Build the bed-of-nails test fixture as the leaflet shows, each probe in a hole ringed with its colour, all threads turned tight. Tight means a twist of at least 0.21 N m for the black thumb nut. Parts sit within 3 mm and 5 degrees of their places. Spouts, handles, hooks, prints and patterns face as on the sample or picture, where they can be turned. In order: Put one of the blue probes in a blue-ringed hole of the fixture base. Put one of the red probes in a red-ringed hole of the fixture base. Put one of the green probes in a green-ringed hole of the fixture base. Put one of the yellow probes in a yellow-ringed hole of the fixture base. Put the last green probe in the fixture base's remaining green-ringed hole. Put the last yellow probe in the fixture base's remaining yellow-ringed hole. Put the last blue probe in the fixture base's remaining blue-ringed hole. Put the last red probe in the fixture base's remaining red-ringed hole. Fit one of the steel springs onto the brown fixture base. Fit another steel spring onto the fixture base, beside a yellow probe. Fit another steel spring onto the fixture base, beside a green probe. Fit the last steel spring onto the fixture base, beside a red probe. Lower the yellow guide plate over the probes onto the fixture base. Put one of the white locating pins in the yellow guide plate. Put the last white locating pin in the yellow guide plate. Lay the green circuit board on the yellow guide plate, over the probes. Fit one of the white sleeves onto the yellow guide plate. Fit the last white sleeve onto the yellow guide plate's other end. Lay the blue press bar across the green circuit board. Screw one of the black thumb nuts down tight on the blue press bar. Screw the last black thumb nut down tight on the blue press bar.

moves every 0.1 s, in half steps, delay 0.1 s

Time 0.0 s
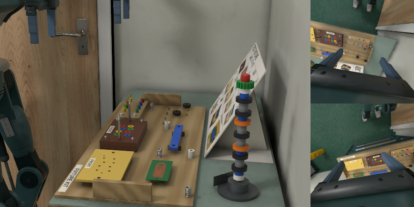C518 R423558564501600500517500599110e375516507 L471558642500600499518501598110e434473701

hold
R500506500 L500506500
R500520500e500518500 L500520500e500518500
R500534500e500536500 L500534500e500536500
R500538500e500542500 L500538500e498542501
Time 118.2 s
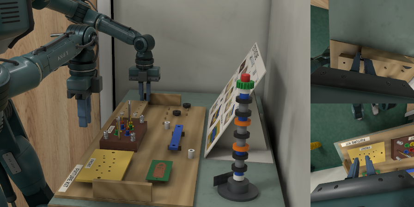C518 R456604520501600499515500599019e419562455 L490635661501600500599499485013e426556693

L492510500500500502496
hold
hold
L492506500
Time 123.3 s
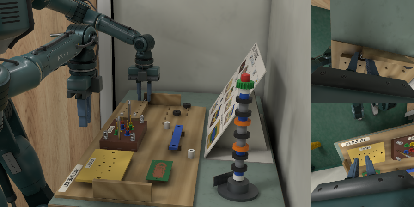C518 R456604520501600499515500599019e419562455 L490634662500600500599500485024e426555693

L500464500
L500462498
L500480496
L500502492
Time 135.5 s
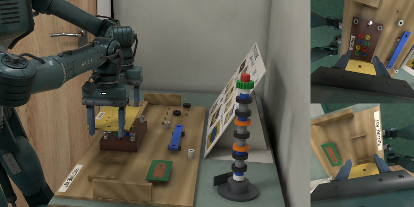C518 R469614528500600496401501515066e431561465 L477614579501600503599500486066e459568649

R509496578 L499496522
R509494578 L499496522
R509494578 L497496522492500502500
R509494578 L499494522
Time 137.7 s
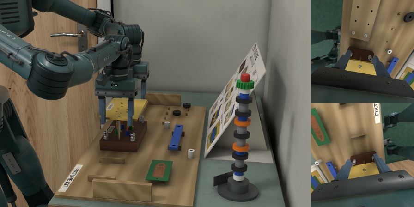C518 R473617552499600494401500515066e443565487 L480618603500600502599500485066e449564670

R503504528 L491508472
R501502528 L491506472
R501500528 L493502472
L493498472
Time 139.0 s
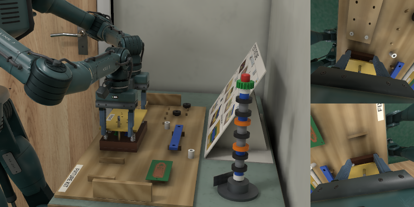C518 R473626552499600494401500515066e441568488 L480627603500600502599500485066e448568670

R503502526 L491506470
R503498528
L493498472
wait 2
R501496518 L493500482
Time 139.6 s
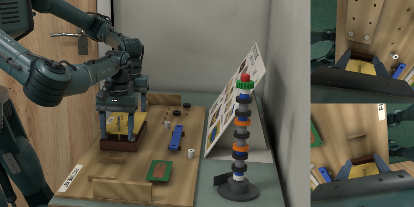C518 R473627552499600494401500515066e441569488 L480628603500600502599500485066e448568670

R498498510 L494500490
R498498500 L496502500
R498498492 L498502506
R498500492 L498502508
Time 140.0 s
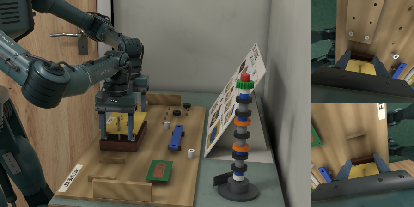C518 R473627552500600497401501515066e440569485 L480628604500600499599500485066e446568671

R500500496
hold
hold
R500484498502508500500 L500484500
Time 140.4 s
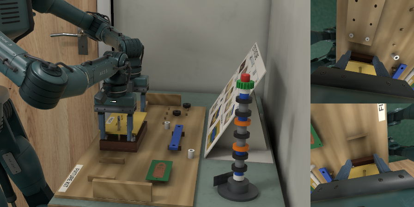C518 R473627551500600498401501515066e440569485 L480628604500600499599500485066e446568672

R496466492502520500500 L502472504500500500460
R487448474500532500500 L505472516500498500460
R476436453500542500500e486478451 L507480532500498500460
R465440435500548500500 L510500544502500500462
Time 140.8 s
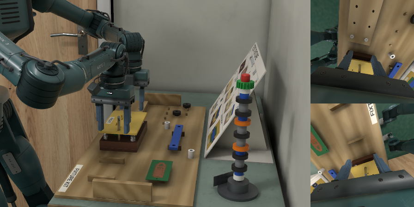C518 R469614544501600499409501542066e438566478 L481623609500600499599500485041e445565675

R459454424500550500500 L512520548
R455460420500550500500 L507526534502500500500
R457460422500548502500 L503520516
R463466431500542502500 L500512504
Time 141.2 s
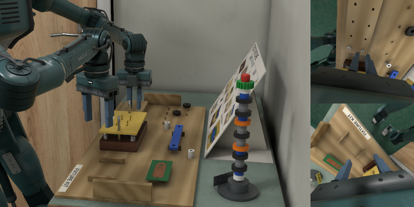C518 R460606529501600499428501569066e427563462 L483627615500600500599500485016e442564678

R470476445500534500500 L500504502
R481492465500520500500
R489508482500508502500
hold
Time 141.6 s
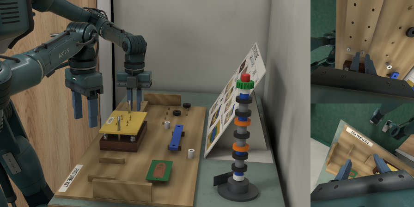C518 R456604520501600500441501581066e420561455 L482628615500600500599500485016e442564678

hold
hold
L502508500
L502516498500498500500
L500518498
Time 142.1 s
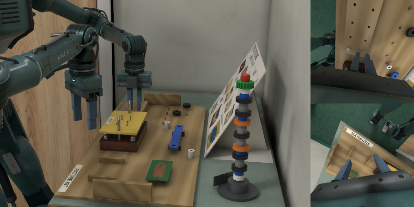C518 R456604520500600500441500581066e420561455 L483629615500600500599500485016e442565678

L500512498
L500506500498500498500
L500502500
L500500500500500500500
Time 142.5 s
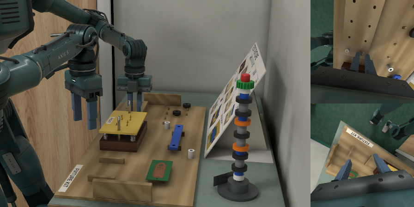C518 R456604520500600500441500581066e420561455 L483631615500600499599500486016e442565678

L500500500500500500484
hold
hold
hold
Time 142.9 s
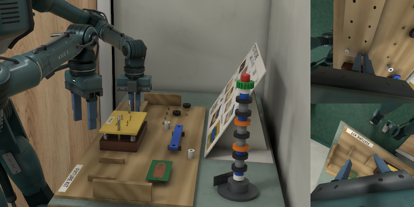C518 R456604520500600500441500581066e420561455 L483631615500600499599499486003e442565678

hold
hold
R500492494 L500484500
R497484486 L500466498
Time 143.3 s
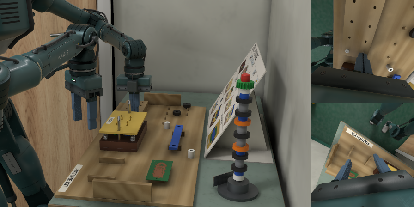C518 R456604520500600500441500580066e419561455 L483630615500600499599499486002e442565678

R495486462 L492444488
R492496440 L479432475
R489502436 L462444453
R492504446 L449468436e527506469
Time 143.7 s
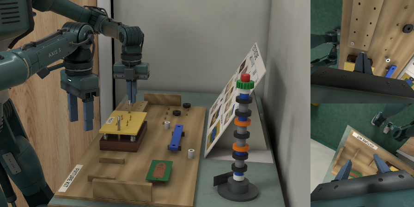C518 R454602509500600500441500581066e411556448 L478617609501600499599499486002e444563677

R495510466 L453488424
R497514486 L467496415
R500510496 L486498408
L502498408
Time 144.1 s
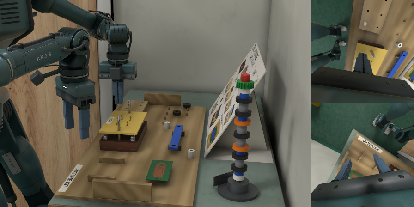C518 R453604504500600500441500580066e407555445 L471615591501600499599499486002e452568664

L510500406500502500500
L514500407
L513500417500500500500
L509502430
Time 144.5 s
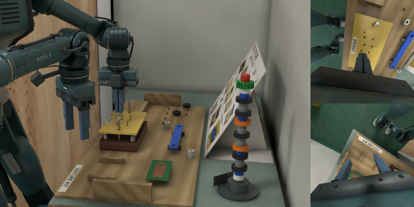C518 R453604504500600500441500581066e407555445 L473616571500600500599500486002e459570644

L506508456
L503514482
L502514496
L500510500
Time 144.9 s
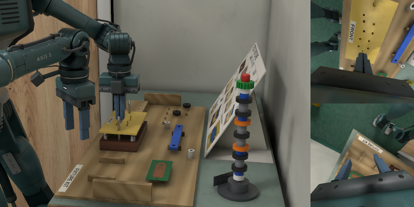C518 R453604504500600500441500581066e407555445 L474618565500600500599500486002e460571638

L500506500
hold
L500502500
hold
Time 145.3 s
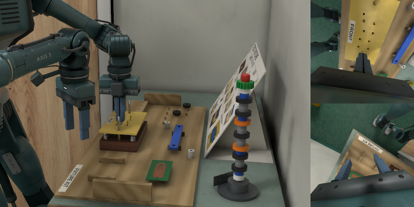C518 R453604504500600500441500581066e407555445 L474619565500600500599500486002e460572638

hold
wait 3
L500504500
L498508500
L498510500
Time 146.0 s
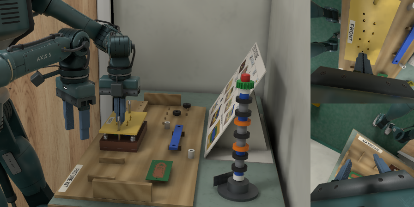C518 R453604504500600500441500581066e407555445 L474620565500600500599500486002e459572638

L500510500
L500510500
L500512500
L500514500
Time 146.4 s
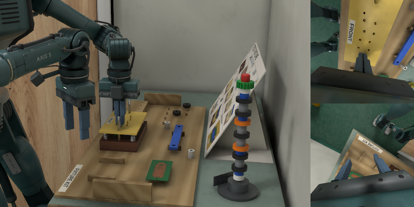C518 R453604504500600500441500581066e407555445 L474622565500600499599500486002e459573638

hold
L500502502
L500500502
hold
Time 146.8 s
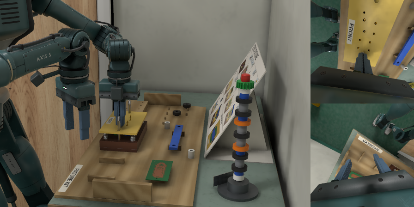C518 R453604504500600500441500581066e407555445 L474622565500600499599500486002e459573638

R500500500
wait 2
L500500500502500500510
L500500500502500500509
hold
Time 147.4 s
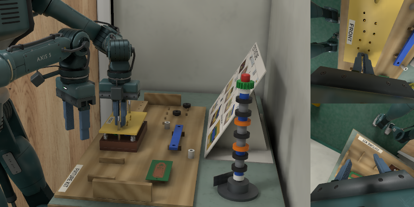C518 R453604504500600500441500581066e407555445 L474622565500600500599500486011e459573638

hold
L498494502498500500505
L498484508
L495482526500496500500
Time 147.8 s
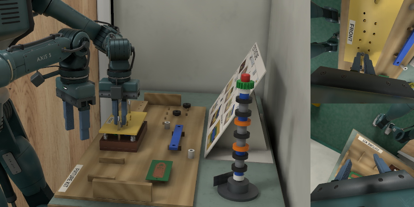C518 R453604504500600500441500581066e407555445 L474620566500600499599500486016e459572639

L490488554500492500500
L485496577500490502500
L485500587500488502500
L488500591500486500500
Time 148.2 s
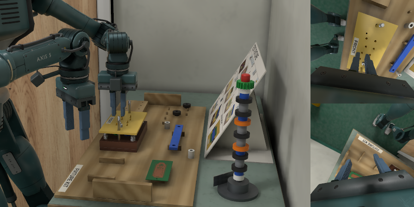C518 R453604504500600500441500581066e407555445 L471618581500600499600500493016e455572654

L490502592502486500500
L494502590500486500500
L500500592500486500500
L505502586500486502500
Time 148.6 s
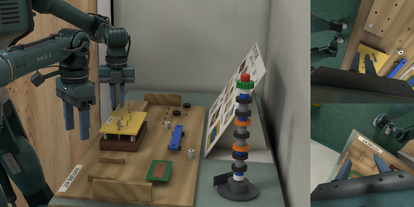C518 R453604504500600500441500581066e407555445 L470619601500600499600500504016e446567673

L509510582500486502500
L509522564500490500500
L508534544
L505538524
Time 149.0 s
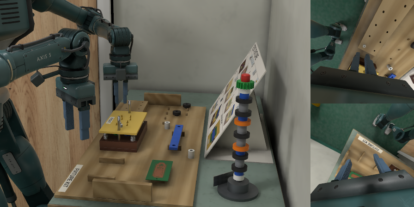C518 R453604504500600500441500581066e407555445 L472623616500600499599500512016e438563683

L500530510
L500518502
hold
hold
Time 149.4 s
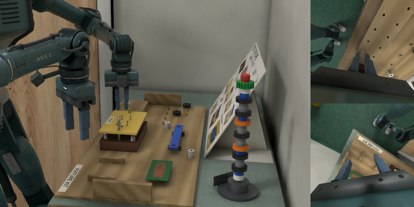C518 R453604504500600500441500581066e407555445 L472628617500600500599500511016e436564683

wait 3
L500508500500498500500
L500516500
L500518500
L500514500
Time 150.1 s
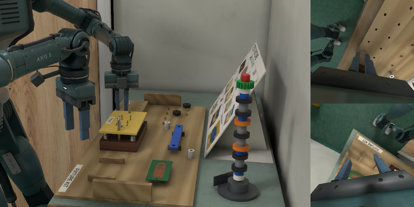C518 R453604504500600500441500581066e407555445 L472630617500600500599500512016e436565683

L500508500
hold
hold
L500498500502500500484
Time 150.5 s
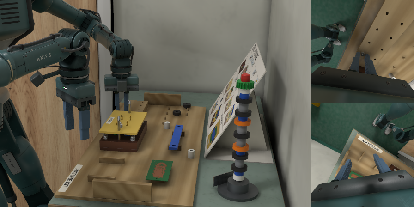C518 R453604504500600500441500581066e407555445 L472631617500600500599500512016e436566682

hold
hold
hold
hold
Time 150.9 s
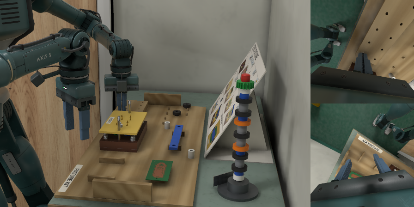C518 R453604504500600500441500581066e407555445 L472631617500600500599500512002e436566682

hold
L500484498
L502468492e510486502
L503452470
L504446446500500500500
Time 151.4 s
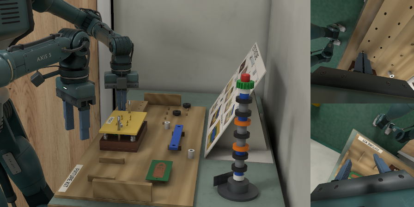C518 R453604504500600500441500581066e407555445 L472626615500600500599500512002e439564681

L505454424
L507470414
L505480418
L503484434
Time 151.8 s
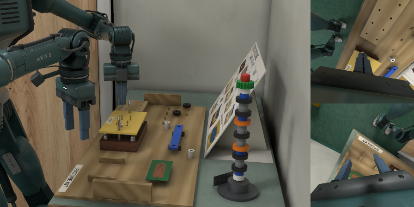C518 R453604504500600500441500581066e407555445 L473617598500600500599500512002e449568667

L502498458498502498500
L501512480
L500514494
L500508498
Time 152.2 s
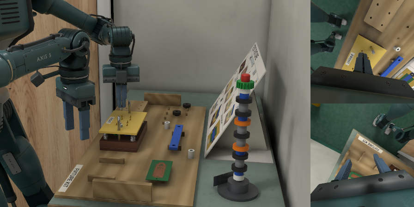C518 R453604504500600500441500581066e407555445 L473618590501600499599499512002e451570662

L500504500
L500504500
hold
hold
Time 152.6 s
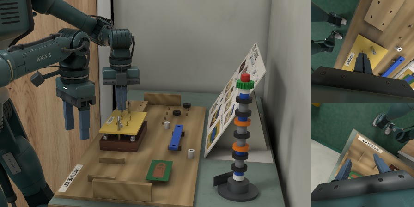C518 R453604504500600500441500581066e407555445 L473619590501600499599499512002e451570662

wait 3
L500502500
L498504502
L498506502
L500508500
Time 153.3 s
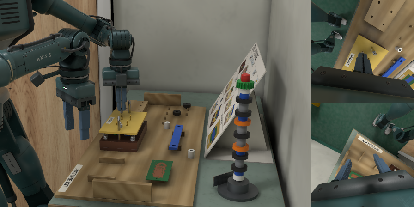C518 R453604504500600500441500581066e407555445 L473619590501600499599499512002e451571662

L500510500
L500512500
L500512500
L500512500
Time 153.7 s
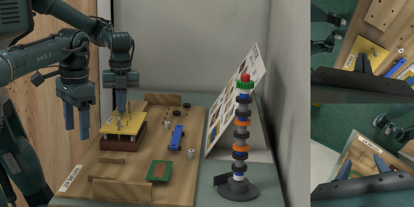C518 R453604504500600500441500581066e407555445 L473621590501600499599499512002e451571662

hold
L498502500
L498500500
hold
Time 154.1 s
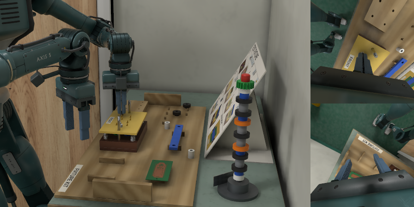C518 R453605504500600500441500581066e407555445 L473622590501600499599499512002e450571662

hold
R508492502500494498503 L500500500500500502510
R520488505500486498500 L500498500500500502509
R547502512500476500500 L500484500
R573520519500466502500 L500468502500498500500
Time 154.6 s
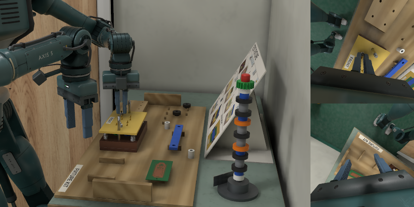C518 R456603505501600500435501576069e411556447 L473621590500600499599500512011e451571662

R589528523500460500500 L501450518500494500500
R591528522500458498500 L501440536500490500500
R593528524500458498500e562506550 L500452560500480500500
R595530524500458498500e564500554 L501472582502470500500
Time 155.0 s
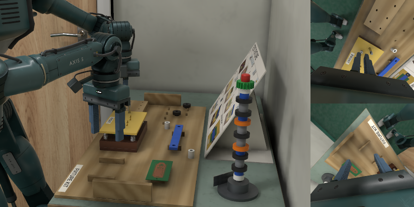C518 R478610511500600500413500550069e425559458 L473609598501600499598499521011e449566669

R595532524500456500500 L502482590502466502500
R591536522500458500500 L500484592500466502500
R575542519500466498500 L500484590498468500500
R555548514500474498500 L499486588500468500500
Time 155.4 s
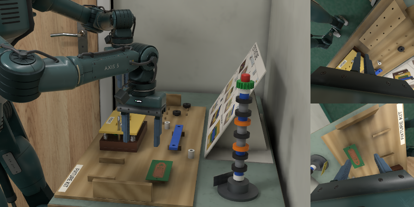C518 R497618515500600500402500522069e437560471 L473605618500600499589500545011e438558685

R536552509500484498500 L501488578500470500500
R522554503 L501492564500476500500
R510542502 L500504540500486500500
R504530500 L501512518
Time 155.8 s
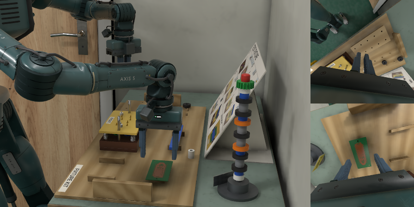C518 R503627517500600500401500514069e439563478 L473604632501600499581500559011e429551693

R502516500 L500510506
hold
R498500500
hold
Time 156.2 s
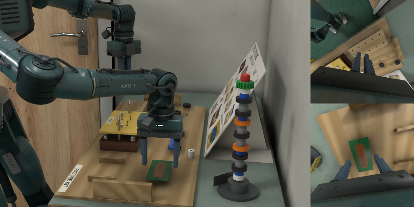C518 R503630517501600500401501515069e439564478 L473605633501600499580500560011e428551694

hold
hold
R500510500
R500522500
